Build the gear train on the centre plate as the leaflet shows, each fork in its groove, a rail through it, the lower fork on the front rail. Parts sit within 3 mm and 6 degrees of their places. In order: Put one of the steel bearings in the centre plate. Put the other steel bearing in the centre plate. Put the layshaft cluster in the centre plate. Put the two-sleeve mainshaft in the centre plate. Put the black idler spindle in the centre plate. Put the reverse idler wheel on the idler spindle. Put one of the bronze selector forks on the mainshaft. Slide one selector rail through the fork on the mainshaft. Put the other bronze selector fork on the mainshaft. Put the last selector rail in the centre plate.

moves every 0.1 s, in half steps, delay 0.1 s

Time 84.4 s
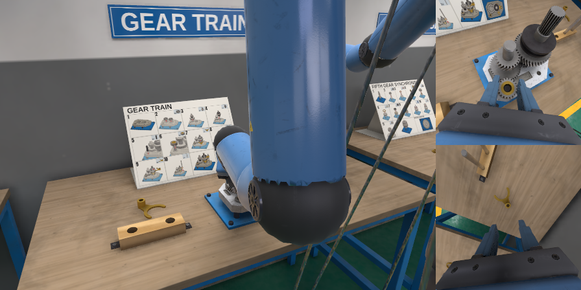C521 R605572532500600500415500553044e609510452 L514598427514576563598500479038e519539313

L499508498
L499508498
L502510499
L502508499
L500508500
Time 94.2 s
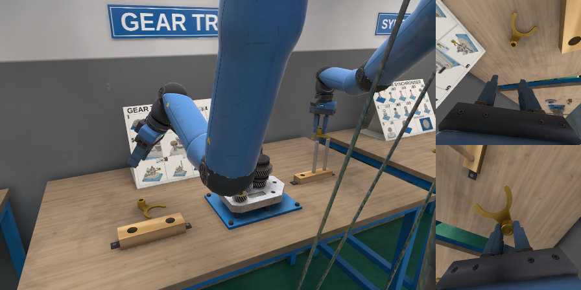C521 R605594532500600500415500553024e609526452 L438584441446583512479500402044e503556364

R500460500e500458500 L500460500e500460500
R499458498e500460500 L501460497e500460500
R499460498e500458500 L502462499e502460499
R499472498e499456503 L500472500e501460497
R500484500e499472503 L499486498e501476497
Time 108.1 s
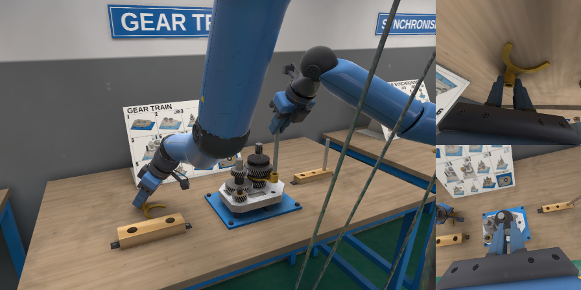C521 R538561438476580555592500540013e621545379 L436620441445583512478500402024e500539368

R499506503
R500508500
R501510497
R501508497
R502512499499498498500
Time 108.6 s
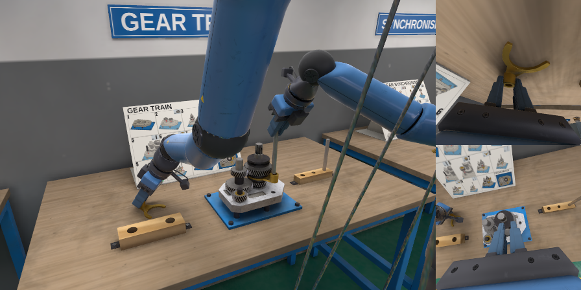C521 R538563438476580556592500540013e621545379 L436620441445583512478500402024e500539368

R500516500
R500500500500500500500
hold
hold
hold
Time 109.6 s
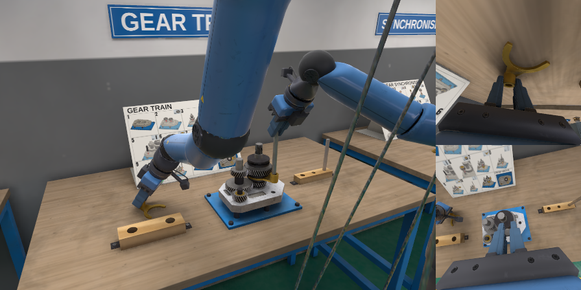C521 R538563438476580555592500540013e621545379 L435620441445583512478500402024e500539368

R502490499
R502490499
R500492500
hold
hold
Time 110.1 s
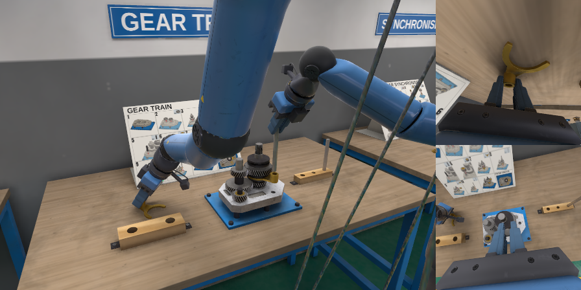C521 R538561438476580555592500540013e621545379 L435620441445583512478500402024e500539368

hold
R500502500
R500504500
R500506500
R500508500
R500510500
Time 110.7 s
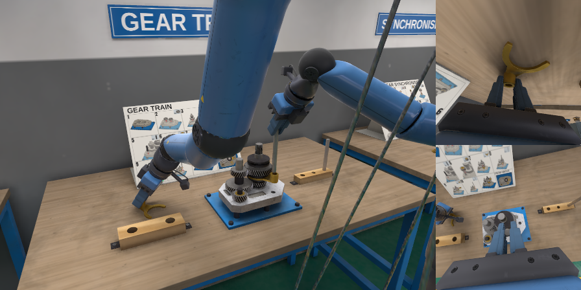C521 R538563438476580555592500540013e621545379 L435620441445583512478500402024e500539368

R500510500
R500508500
R500508500
R500506500
hold
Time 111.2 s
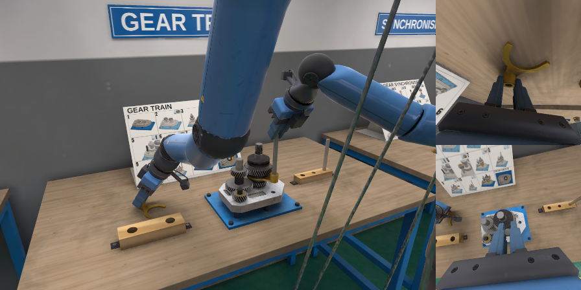C521 R538565438476580555592500540013e622545378 L436620441445583512478500402024e500539368

hold
R500508500
R499520498
R501536497
R501548497
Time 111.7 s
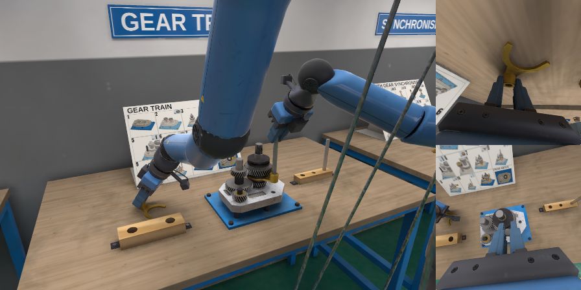C521 R538569438476580555592500540013e623545378 L436620441445583512478500402024e500539368

R501548497
R502538499
R500530500
R500526500
R502522499
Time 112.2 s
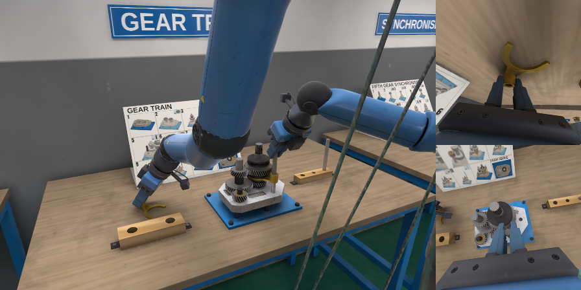C521 R538580438476580555592500540013e626545377 L436620441445583512478500402024e500539368

R502518499
R500510500
R499502498
hold
R500500500498500501500
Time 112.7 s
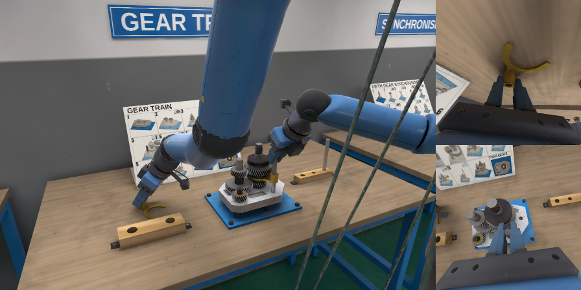C521 R538584438476580556592500540013e626544377 L436620441445583512478500402024e500539368

hold
hold
R499500498500500500515
hold
hold
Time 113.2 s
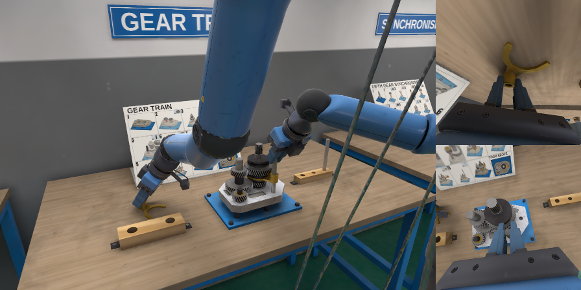C521 R538584438476580556592500540013e626544377 L436620441445583512478500402024e500539368

hold
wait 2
R500498500 L500496500
R500484500 L500482500
R500468500 L503460501500502500500
R503450501 L507430501500506500500
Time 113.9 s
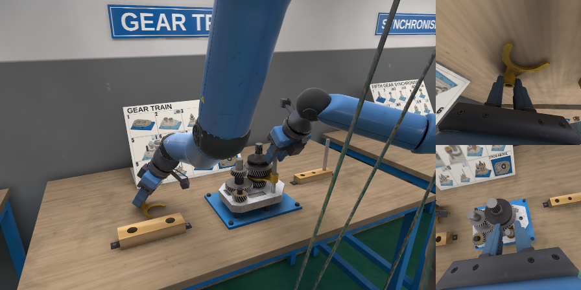C521 R538582438476580555592500540028e626544377 L435619441445583512478500402024e500540367

R506438504498504501500 L512404503500512500500
R523440518499510503500 L522394506500522500500
R544454536501516502505 L534396507500532500500
R564476553502520499500 L546400511498538501500
R577496563502520499500 L556406515499540503500
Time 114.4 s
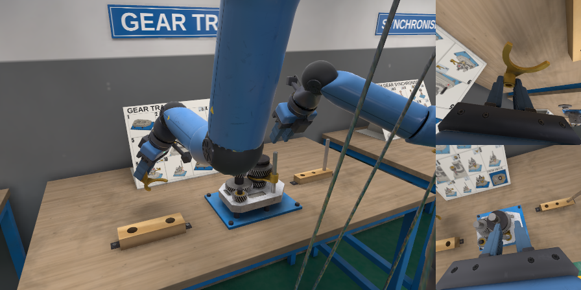C521 R543568442479580556594502534028e625545376 L441594442449583521462500407024e505543357

R581506567502520499500 L568414516500544500500
R581510567504520498500 L579422516500548500500
R583512567504520498500 L589430518500550500500
R583514567504522498500 L596440520500552500500
R581514567504522498500 L602448519500554500500
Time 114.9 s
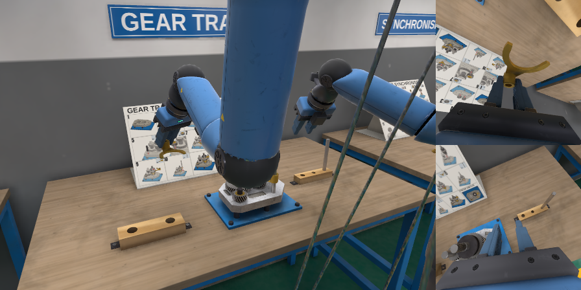C521 R565569460490579560599501515033e625544370 L461571446461583541427500432024e510545350

R581514567504522498500 L606456519499556498500
R579520566504520498500 L611464520499558498500
R575526568504518500500 L613474519500558500500
R570534566503514501500 L616484517500558500500
R561540561502512499500 L618494517499560498500
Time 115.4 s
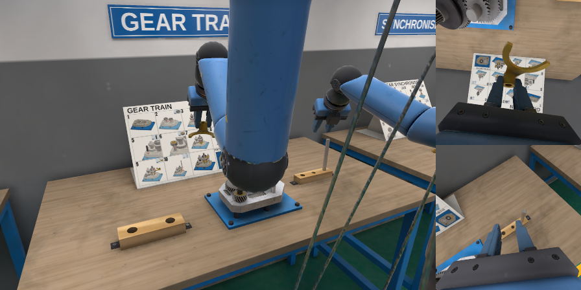C521 R587574479502577563600501496033e618545371 L490560451487583554402499478024e512545348

R543536545501510497500 L618504517499560498500
R525524528501506497500 L617514515499558498500
R512512512 L615522514500558500500
R503502503 L612532513502558499500
L609540510501556497500
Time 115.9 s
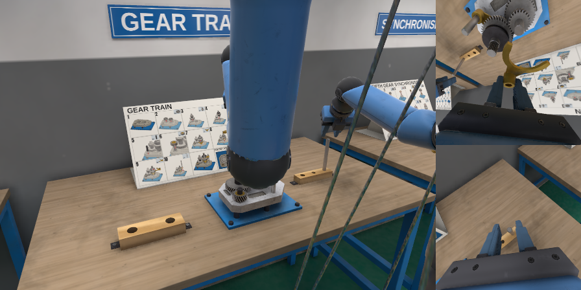C521 R598582490507577563599500489033e615545376 L522562455518583552406499533024e514545351

L606546509499554498500
L604552509500552500500
L599556507500548500500
L587556504499540498500
R500500500 L566552497499530498500
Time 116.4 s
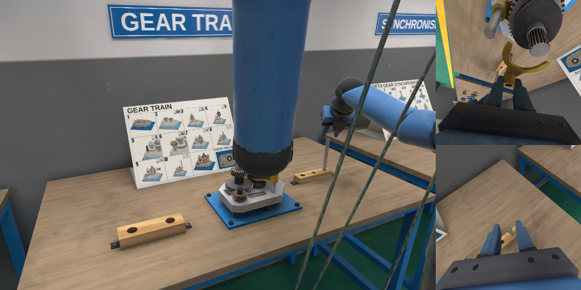C521 R598582490507577563599500489033e615545376 L551576458541583537433500574024e517543358

L524540490
L485524485
L466512482500498500500
L466504486
L480500493
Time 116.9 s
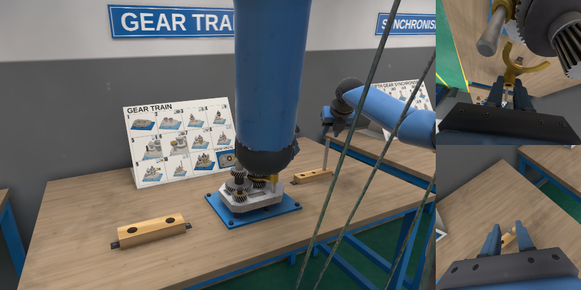C521 R598582490507577563599500489033e615545376 L555585455546583531443500582024e517543358

hold
hold
hold
hold
L497498499503498501500
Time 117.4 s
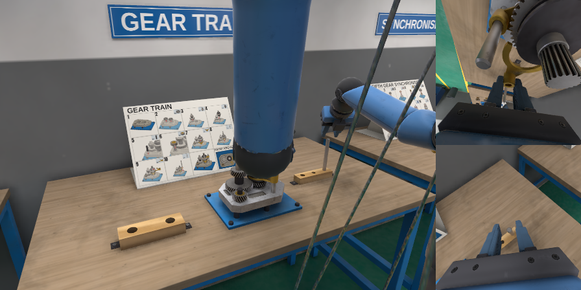C521 R598582490507577563599500489033e615545376 L553585455546583531443501582024e517544357

L494498501
L491498499
L490498498
L492498497
L492500497
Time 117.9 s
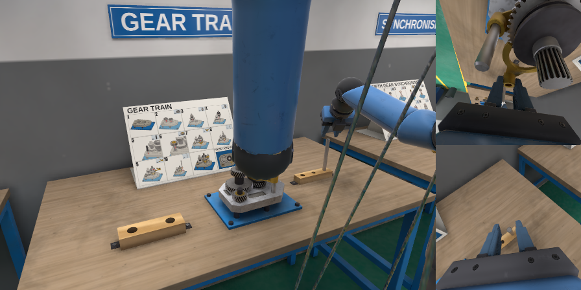C521 R597582490507577563599500489033e615545376 L551585454545583533442499582024e516544356

L489500496
L489498496
L490498498
L492498497
L491498495
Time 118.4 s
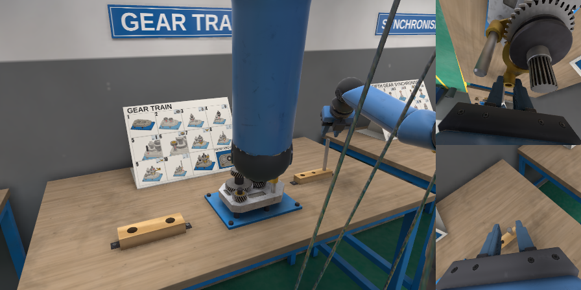C521 R598582490507577563599500489033e615545376 L549585454545583533442499582024e516544355

L489498496
L490500498
L490500498
L489500496
L491500495
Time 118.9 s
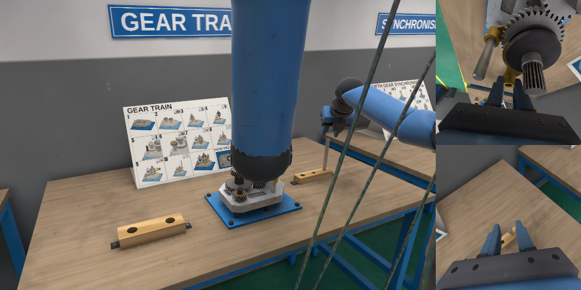C521 R598582490507577563599500489033e615545376 L546585453545583533442499582024e515544354

hold
hold
hold
L500500500500500500511
hold
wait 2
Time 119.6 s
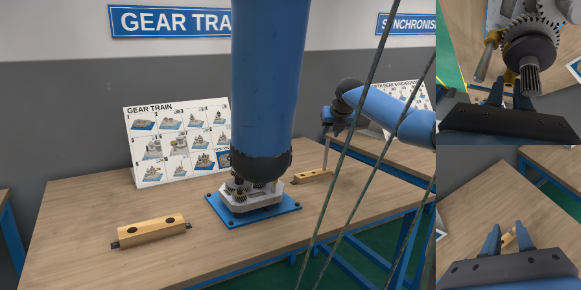C521 R598582490507577563599500489033e615545376 L545585452545583532442499582024e515544354

hold
hold
R501504502 L500490500
R500510504 L500474500
R501518506 L494454496
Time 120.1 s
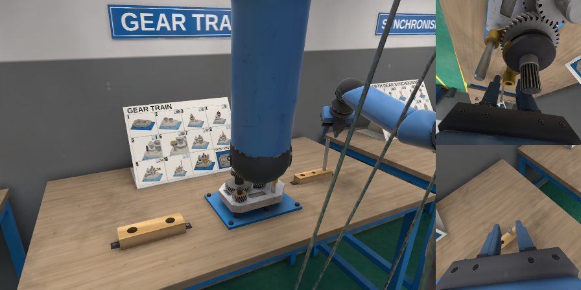C521 R598583490507577563599500489033e615545376 L545583452545583533442499582035e515544354

R501524506 L487432490503502501500
R501524506503500501467 L471424478508500503540
R501520506 L449430463508494503540
R501512502 L433452451505486502540
R500504500 L423482442504476498540
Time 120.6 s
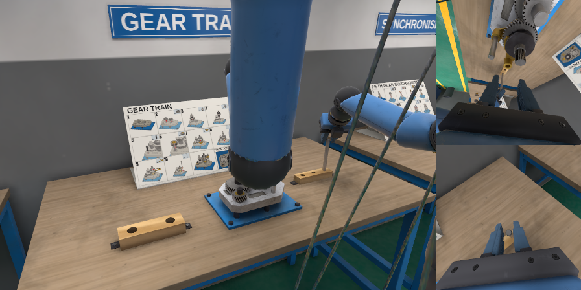C521 R598589492507576564599500489016e615545377 L536566446542582538440494580047e514545350

L421514443500470496500
L428542450500468496500
L435552454500466496500
L434546452498464494500
L431532451498462494500
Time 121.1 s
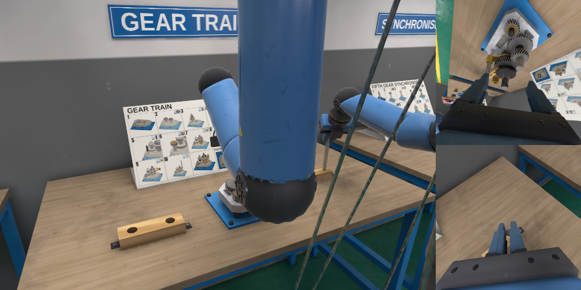C521 R598589492507576564599500489012e615545377 L516573432533580550419497559080e517545329

L428518450501462497500
L428508450501464497500
L428502450501464497500
L438498457502468499500
L455496467500478500500
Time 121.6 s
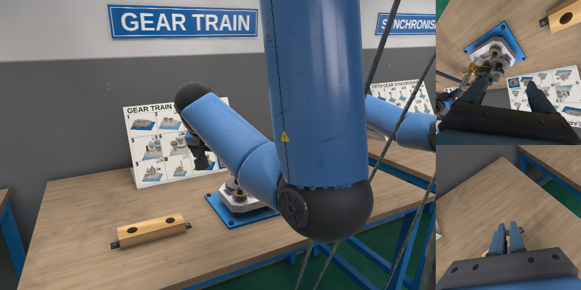C521 R598589492507576564599500489012e615545377 L496576418517579559404500528080e527542317

L472496481500486500500
hold
hold
L498500501
hold
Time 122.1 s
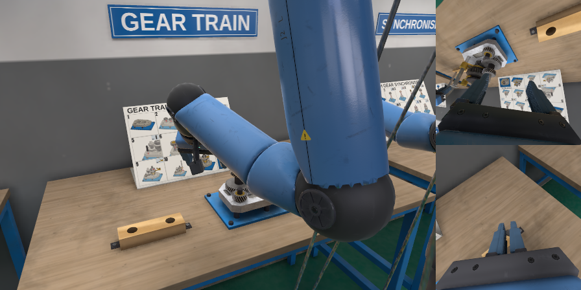C521 R598589492507576564599500489012e615545377 L491575415512579561402500520080e532541316

R500492500 L500500500
R500478500
R500460500
R497446499
R487434490500498500500
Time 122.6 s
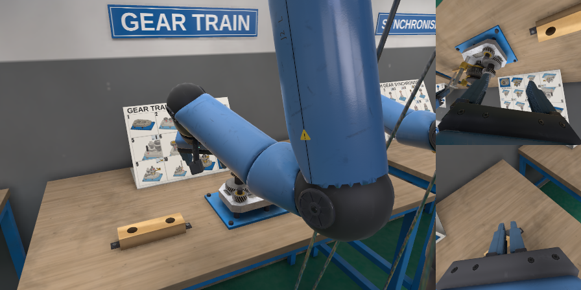C521 R598583492507576564599500489012e615545377 L491575415512579561402500520080e532541316

R469424479500496500500
R450426465500492500500
R435436456500488500500
R427444453500486500500
R426448449500486500500
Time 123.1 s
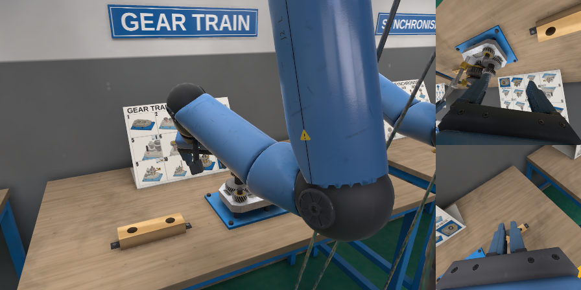C521 R585564483502576564600500496012e615545377 L491575415512579561402500520080e532541316

R425450447500484500500
R423452448500482500500
R421452449500482500500
R422452446500484500500
R422452446501482502500
